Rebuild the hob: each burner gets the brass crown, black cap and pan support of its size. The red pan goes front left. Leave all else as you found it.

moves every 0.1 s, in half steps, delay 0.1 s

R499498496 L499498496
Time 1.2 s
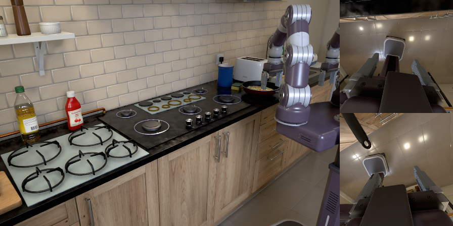C522 R738617643500600500589500545094e722520588 L635606593500600499589501545094e629513534

B499505506
B498517520
B495531537
B493543551
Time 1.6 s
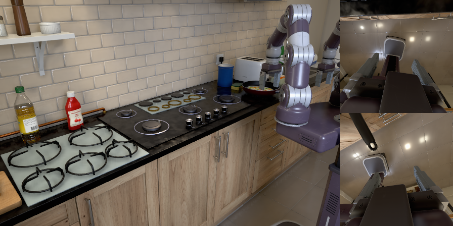C522 R730618644499600500587501548094e717520588 L629606589499600499587501549094e626513531

B491549557
B492547555
B493539546
B495526532
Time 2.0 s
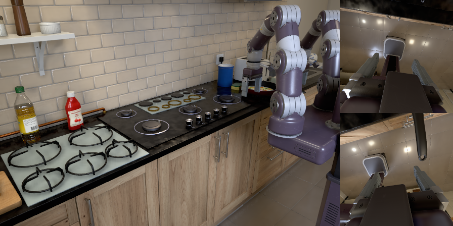C522 R689616636501600501578499563094e689520580 L598606565501600500578500563094e609513509

B499510514
B507501503
B518499499
R495500505 B529499499
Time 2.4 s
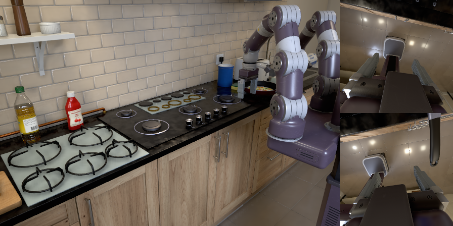C522 R682617635500600500575500566094e679520579 L594605561500600499575501566094e603513503

B540500500
B549501501
B555501501
B558500501
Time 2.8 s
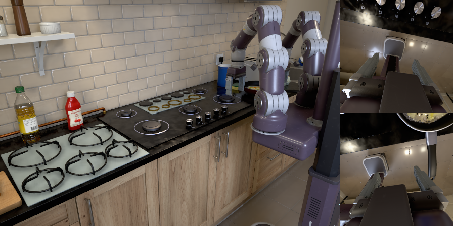C522 R668617650500600500575500566094e668520591 L580606575500600499575500566094e591513515

B560499500
B558500500
B553500501
B545500501
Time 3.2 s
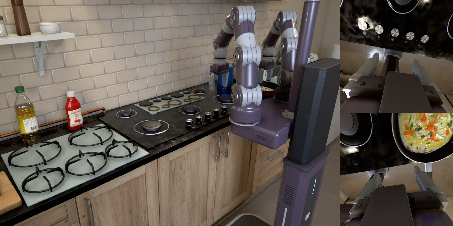C522 R651617671500600500575500566094e650520611 L563606596500600499575501566094e574513535

B536500501
B526500500
B514500500
hold
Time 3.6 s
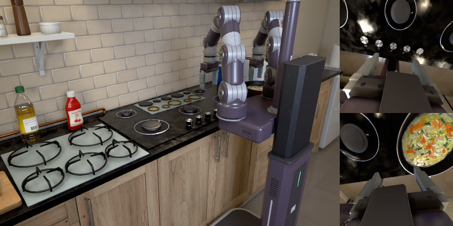C522 R641617681500600500575500566094e639520623 L553606606500600499575501566094e563513547

hold
hold
hold
L495502503
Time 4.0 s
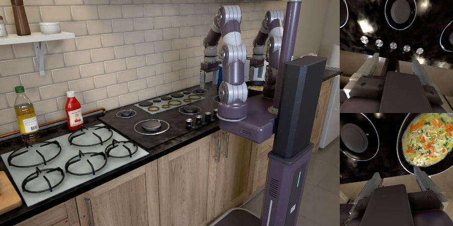C522 R641617680500600500575500566094e639520624 L553605605500600499575501566094e563513547

hold
hold
hold
hold
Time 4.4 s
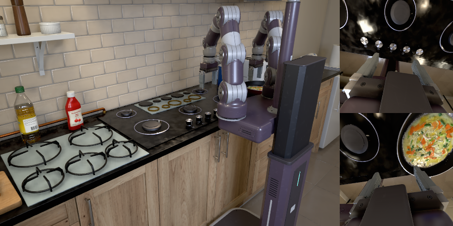C522 R641617681500600500575500566094e638520624 L553606606500600499575501566094e562513548

R499488498e500490500 L499488498e501490502
R499472498e500474500 L499472498e500474500
R499458496e500462500 L499460496e500462500
R499452496e499458498 L499454496e499458498
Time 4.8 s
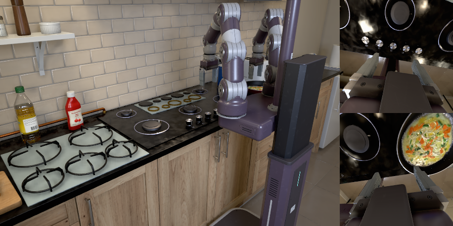C522 R641613681500600500575500566094e638518624 L553602606500600499575501566094e563510548

R499454496e500458500 L499454496e500458500
R499466496e501462504 L501466496e499462504
R499482498e501480504 L501484498e499478504
L499496498
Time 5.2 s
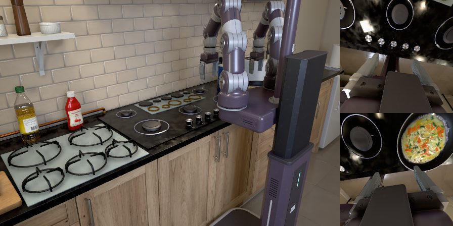C522 R641605681500600500575500566094e638508624 L553593606500600499575501566094e562501548

hold
hold
hold
R487502497502498501500 L491506506502502501500
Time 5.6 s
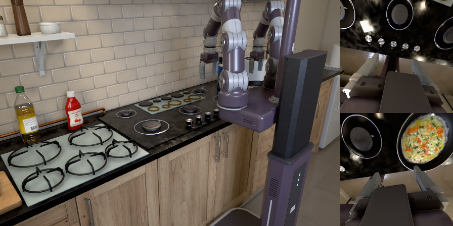C522 R641605681500600500575500566094e638508624 L553593606500600499575501566094e562500548

R471508499505494503500 L480516520507506502500
R444518500507488504500 L464532536511510503500
R420524503510484508500 L449546551518514504500
R406528504511482510500 L444554561520520505500
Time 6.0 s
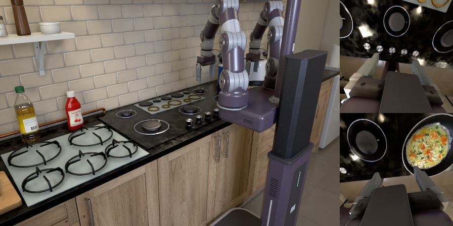C522 R631608682497600504571499571094e636508624 L547599613499600505579498561094e561502552

R404530505511480511500 L442554563520522507500
R402532503512480513500 L441554565521522509500
R402530503510482514500 L440554563521522509500
R399532502510482514500 L441554565523524510500
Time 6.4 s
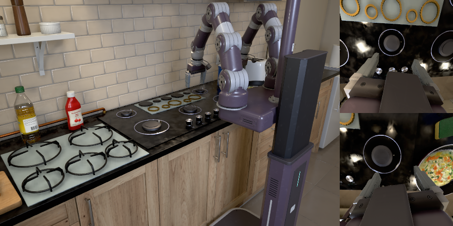C522 R610615683488599511560498580094e629511626 L535611628496598520588494547094e554509564

R401532502510484514500 L441554565522524511500
R401530502510484516500 L440554563522524511500
R402528503508484516500 L440554563521524509500
R400530504508486516500 L442552563522524511500
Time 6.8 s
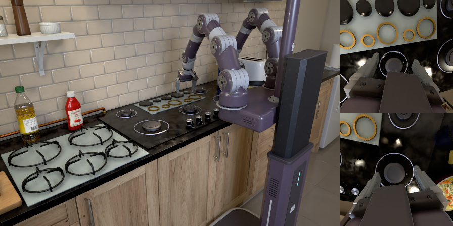C522 R588623685477596516549498587094e620516630 L522624643495593535596494529094e545520574

R399530502507488517500 L444552562522526511500
R401528502507488517500 L447546558519524509500
R401528502507490517500 L455540549517520508500
R401530502507492517500 L470530535512514507500
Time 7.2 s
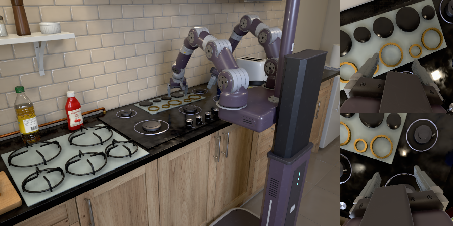C522 R566630686465592517541498591094e611525634 L509636656497588548599498510094e536536582

R404528503506492515500 L481522522510510506500
R411524501504492515500 L490518509
R424522502504494514500 L498514501
R442518501503496512500 L502508499
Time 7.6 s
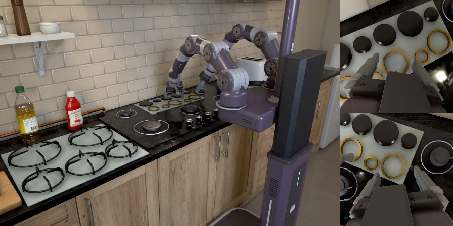C522 R545637687455587518536500593094e601535636 L506641661498585553600500503094e532546584

R461516500502496508500 L502502499
R479516499502498506500
R493514498
R499508498
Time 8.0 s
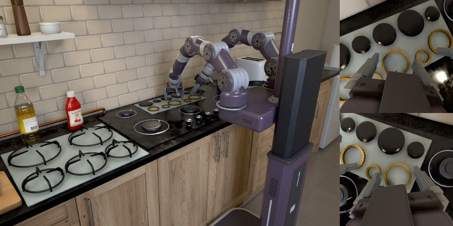C522 R538641687450585518534500594094e597542637 L506642661498585553600500504094e532547584

hold
hold
R501498498
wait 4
L501496496
R503496495
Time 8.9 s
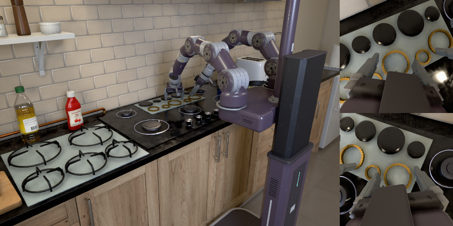C522 R538642687450585518534500594094e597544637 L506642661498585553600500504094e532547584

hold
L503498495
hold
hold
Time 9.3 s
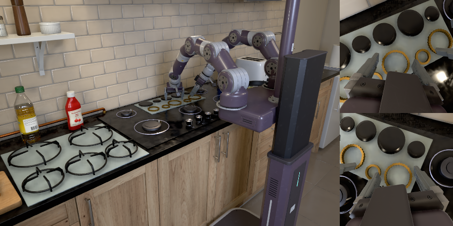C522 R538642687450585518534500594094e597543637 L506642661498585553600500504094e532546584

hold
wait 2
R499508498 L502508499
R499518498 L505518503
R499520498 L504522501
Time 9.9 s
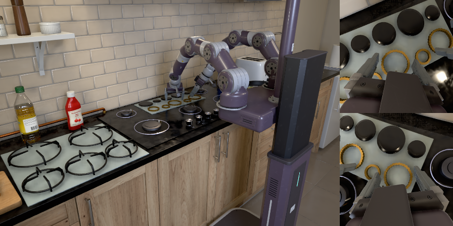C522 R538643687450585518534500594094e597544637 L506644661498585553600500504094e532547584

R499516498 L502520499
R501512498 L501512498
R501508498 L501508496
hold
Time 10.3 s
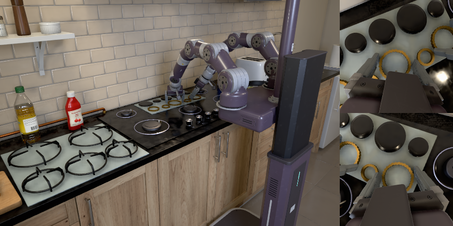C522 R538647687450585518534500594094e596548638 L507648661498585553600500504094e532551585

hold
hold
R501498498500500500460 L499498498500500500460
R501498498500500500460 L499498498500500500460
R501498498500500500490 L501498498500500500460
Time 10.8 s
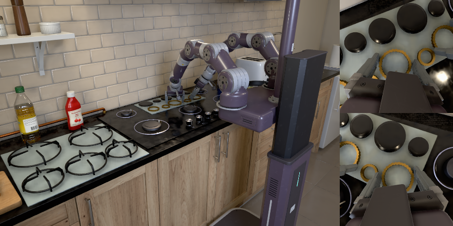C522 R538647687450585518534500594091e596548638 L507648661498585553600500504090e532551585

R501498498500500500490 L501498498500500500490
R501498498500500500490 L501498498500500500490
L501498498500500500490
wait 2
R501492498 L501490496
R503478497 L501476496
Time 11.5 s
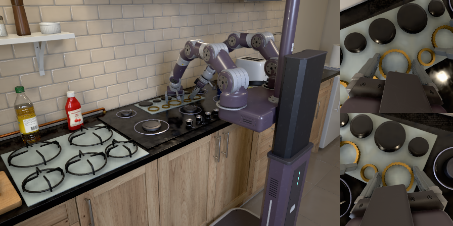C522 R538647687450585518534500594091e596548638 L507648661498585553600500504090e532551586

R521464494500502500500 L494466479500498500500
R551460489500506500500 L482458447500494500500
R574464484500508500500 L475464422500492500500
R592474482500510500500 L469478407500490500500
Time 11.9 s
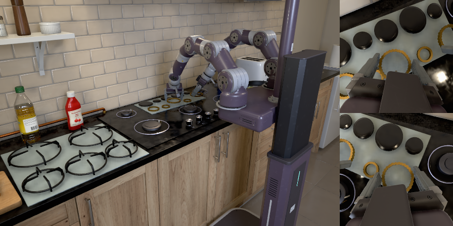C522 R543641686450585519536500593091e600542636 L504642656497585553600500506090e532544581

R601484483500514500500 L463490400500488500500
R602488485499514498500e555470479 L462492396498486501500
R603488483499516498500e552472478 L462492396498484501500e496484468
R601488483499516498500e527484486 L465494400498484499500e492478446
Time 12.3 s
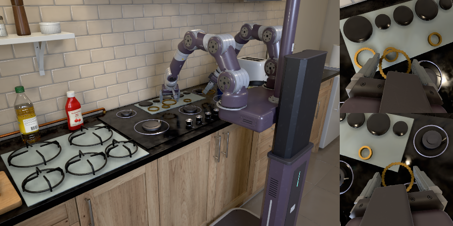C522 R564637683452584524545500589091e613534630 L497638635492584553599500515090e530537568

R597488484499516498500e522482498 L464492398499482498500e497484441
R589488485499516498500 L462492396500482500500
R573492487500514500500 L463492398498482501500
R557498489500512500500 L463492398498480501500
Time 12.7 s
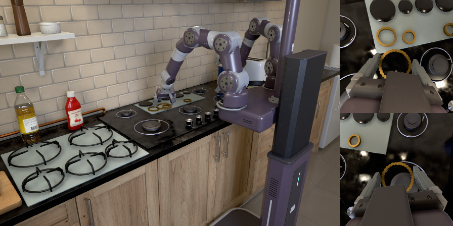C522 R585634680456585529555500583091e623528626 L489636614486584552596499527090e529533555

R537504492499508498500 L463492398498478501500
R517512495499504498500 L461492399498476501500
R506512498 L464492404500478500500
L469494413500480500500
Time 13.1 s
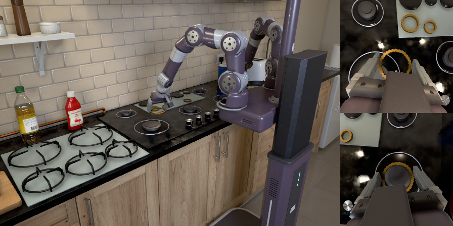C522 R593635678458585532560500580091e627528624 L480635591477585548590500543090e530531542

R501500498 L474496426498482501500
L478498442498484501500
L486504462500490500500
L495510483500496500500
